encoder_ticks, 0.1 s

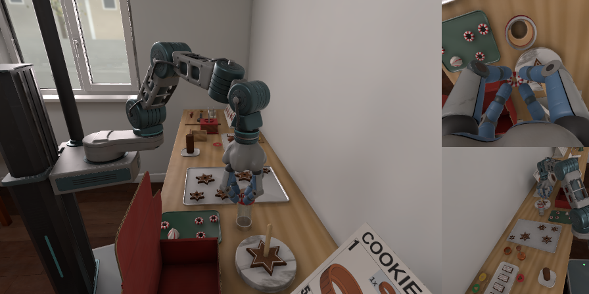R joints 8 56 36 73 1 71 11, 426 -442 173, -1 1 -100, 24 -97 -1, 23, tips 0 -21 156, 21 0 156, 0 21 157, -21 0 157. Torso joints 575. Base. Camera 190 -887 540, 33 85 -42, 93 -35 2
2138,2688,2463,2878,2054,2856,2176,23,0,-21,156,21,0,156,0,21,157,-21,0,157,575,0,0,2048

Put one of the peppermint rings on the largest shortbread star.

2251,2557,2561,2710,2043,2922,2203,9,0,-19,156,18,0,155,0,17,155,-18,0,155,575,0,0,2048
